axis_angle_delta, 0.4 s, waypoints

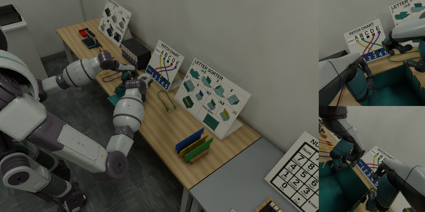R 709 41 101, 32 19 -93, 80 47 37, 25, tips 22 27 134, 25 89 135, 8 55 92. L 677 164 81, 8 -17 -98, -99 -13 -6, 0, tips 24 -48 131, 28 -67 134, 9 -56 79. Base. Camera 77 -884 1052, 44 56 -70, 79 -62 0

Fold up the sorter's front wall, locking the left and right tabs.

right position: 0.2 0.6 -0.2; gripper: 2.3; thumb: 0.6 0.2 -0.1; index: -0.1 0.0 0.0; middle: 0.0 0.0 0.0
left position: -0.2 0.0 -1.7; rotation: 0.00 0.97 -0.23 0.8; thumb: 0.3 -1.8 -0.9; index: 0.4 1.9 -1.1; middle: 0.0 0.0 0.0
base: 0.0 0.0 0.0
